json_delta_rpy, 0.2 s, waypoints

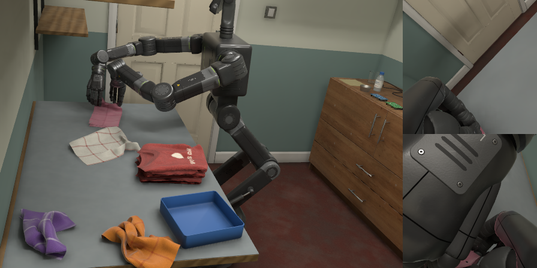R 581 -69 32, 0 1 -100, 13 99 1, 0, tips 16 43 122, 22 59 125, 4 57 125, -12 53 122, -27 55 109. L 478 -74 35, 1 7 -100, 17 98 7, 0, tips 15 -40 126, 18 -48 125, 5 -49 127, -12 -47 122, -28 -49 109. Base. Camera 635 1921 784, -26 -88 -40, -96 23 13

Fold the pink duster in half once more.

{"right": {"position": {"x": 1.3, "y": 9.0, "z": 10.7}, "thumb": {"thumb_x": 1.1, "thumb_y": 12.0, "thumb_z": -4.9}, "index": {"index_x": -0.9, "index_y": -10.6, "index_z": -4.0}, "middle": {"middle_x": 0.3, "middle_y": -4.2, "middle_z": -2.0}, "ring": {"ring_x": 0.0, "ring_y": -0.1, "ring_z": 0.0}, "little": {"little_x": 0.1, "little_y": 0.0, "little_z": 0.0}}, "left": {"position": {"x": 1.2, "y": 8.9, "z": 9.8}, "thumb": {"thumb_x": 2.4, "thumb_y": -27.5, "thumb_z": -11.4}, "index": {"index_x": 2.2, "index_y": 12.9, "index_z": -5.4}, "middle": {"middle_x": -0.1, "middle_y": 9.3, "middle_z": -5.0}, "ring": {"ring_x": 0.0, "ring_y": -0.5, "ring_z": 0.1}, "little": {"little_x": 0.3, "little_y": -0.3, "little_z": -0.1}}}
